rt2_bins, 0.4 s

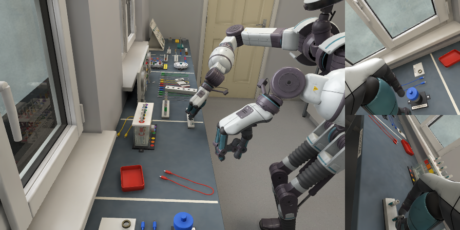R 650 -59 52, 29 -11 -95, 53 85 6, 0, tips 21 43 153, 24 70 155, 8 54 84. L 525 626 307, 0 1 -100, -93 -38 0, 15, tips 22 -34 153, 23 -83 155, 9 -54 93. Base. Camera 643 1279 777, 8 -88 -48, -99 -11 4

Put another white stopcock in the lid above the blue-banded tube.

0 151 139 168 128 128 128 255 128 128 128 128 128 128 128 129 127 128 128 128 128 128 128 224 128 128 128 128 128 128 128 128 128 128 128 128
